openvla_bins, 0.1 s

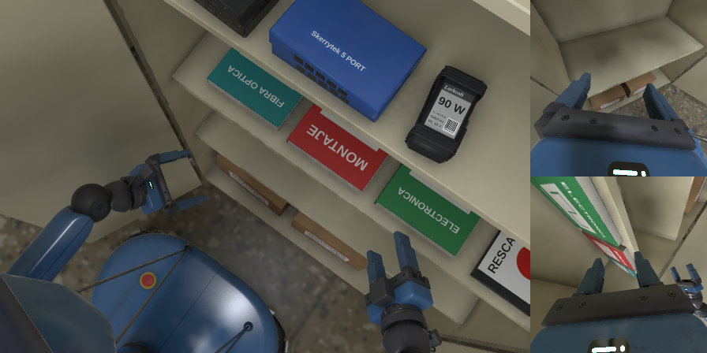R 208 125 933, -1 -71 70, -59 57 57, 54. L -158 1 1182, 77 -22 60, 35 93 -11, 94. Camera 1870, 0 -22 -98

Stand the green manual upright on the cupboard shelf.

137 118 128 124 141 117 146 128 128 128 128 128 128 255
